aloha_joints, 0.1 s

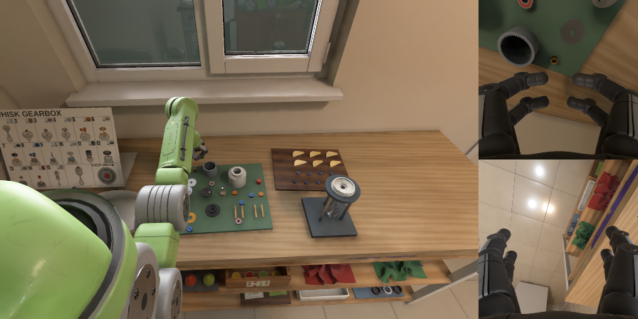R joints 30 -1 91 28 105 165 25, 473 -425 186, 0 0 -100, 64 77 0, 126, tips 18 -74 147, 18 74 147, -18 74 147, -18 -74 147. L joints 30 13 68 23 32 -112 -31, 560 496 90, 13 17 -98, -79 61 0, 29, tips 18 25 131, 18 -20 131, -18 -20 131, -18 20 131. Torso joints 709. Base. Head 28 46. Camera 105 38 718, 61 33 -72, 47 -88 0
[0.521, 0.219, 1.193, 0.396, 0.559, -1.963, -0.544, 0.23, 0.018, 0.025, 0.131, 0.018, -0.020, 0.131, -0.018, -0.020, 0.131, -0.018, 0.020, 0.131, 0.528, -0.010, 1.589, 0.488, 1.837, 2.872, 0.433, 1.00, 0.018, -0.074, 0.147, 0.018, 0.074, 0.147, -0.018, 0.074, 0.147, -0.018, -0.074, 0.147, 0.709, 0.000, 0.000, 0.000, 0.489, 0.799]

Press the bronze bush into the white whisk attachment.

[0.494, 0.268, 1.140, 0.350, 0.453, -1.909, -0.260, 0.20, 0.018, 0.021, 0.131, 0.018, -0.020, 0.131, -0.018, -0.020, 0.131, -0.018, 0.020, 0.131, 0.528, -0.009, 1.591, 0.485, 1.836, 2.873, 0.432, 1.00, 0.018, -0.074, 0.147, 0.018, 0.074, 0.147, -0.018, 0.074, 0.147, -0.018, -0.074, 0.147, 0.709, 0.000, 0.000, 0.000, 0.489, 0.799]
